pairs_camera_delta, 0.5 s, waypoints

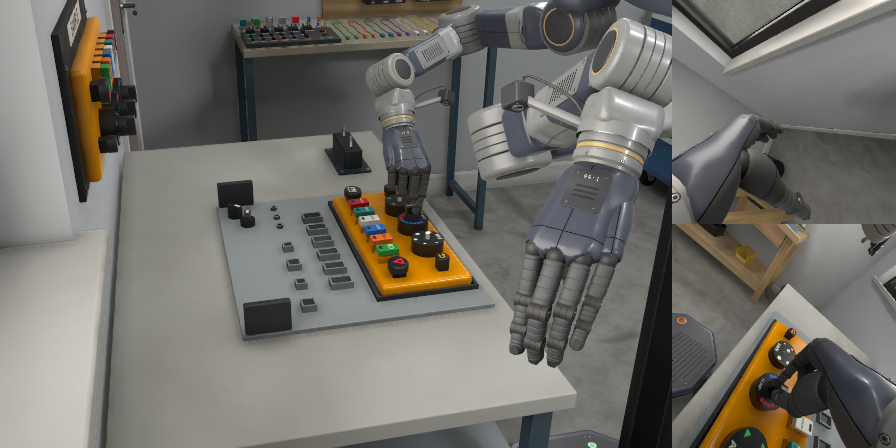R 139 -35 1394, 0 90 43, 23 41 -88, 3, tips 15 33 125, 16 58 126, 6 44 64, -10 42 57, -22 42 52. L 196 81 709, 1 90 44, 58 -37 73, 96, tips 15 12 123, 21 -106 124, 4 -106 125, -13 -107 122, -28 -104 102. Base. Camera 673, -1 -90 -45

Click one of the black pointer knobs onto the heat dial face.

R: position x=+0 y=+13 z=+6 rotation rx=+0.5 ry=+0.5 rz=-0.1 grip=-3 thumb thumb_x=+1 thumb_y=+18 thumb_z=-6 index index_x=+3 index_y=-19 index_z=-7 middle middle_x=+0 middle_y=+1 middle_z=-1 ring ring_x=+0 ring_y=+1 ring_z=-2 little little_x=+0 little_y=+0 little_z=+0 | L: position x=+0 y=+0 z=-1 rotation rx=+0.0 ry=+0.3 rz=+0.0 | base forward=+0 left=+1 turn_left=+0.0
